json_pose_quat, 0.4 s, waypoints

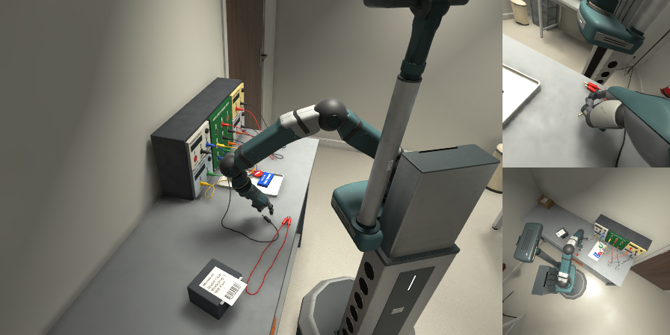R 181 479 43, 33 5 -94, -57 -79 -24, 0, tips 32 78 95, 29 110 121, 5 40 64. Base. Camera -669 672 857, 80 -17 -58, -20 -98 0
{"arm": {"position": [0.181, 0.479, 0.043], "rotation": [0.077, -0.933, 0.318, -0.149], "gripper": 0.000, "thumb": [0.032, 0.078, 0.095], "index": [0.029, 0.110, 0.121], "middle": [0.005, 0.040, 0.064]}, "base": [0.000, 0.000, 0.000]}

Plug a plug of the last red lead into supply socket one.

{"arm": {"position": [0.174, 0.489, 0.023], "rotation": [0.078, -0.937, 0.307, -0.148], "index": [0.029, 0.111, 0.121]}}
